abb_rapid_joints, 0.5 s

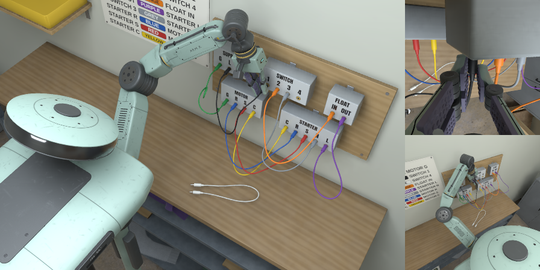R joints -29 118 59 78 -116 -102 -68, 700 -211 405, 15 -34 -93, 3 -94 34, 10. Torso joints 620. Base. Camera -238 -639 1410, 52 37 -77, 56 -83 -1
MoveAbsJ [-28.9,118.1,58.6,78.0,-116.3,-101.6,-68.2], vmax, fine, tool0;
g_MoveTo 10.2;
Set_torso [619.7];
Set_base [0.0,0.0,0.0];

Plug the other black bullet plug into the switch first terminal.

MoveAbsJ [-27.8,117.9,59.5,75.6,-115.2,-101.8,-66.6], vmax, fine, tool0;
g_MoveTo 0.0;
Set_base [-0.1,0.0,0.0];
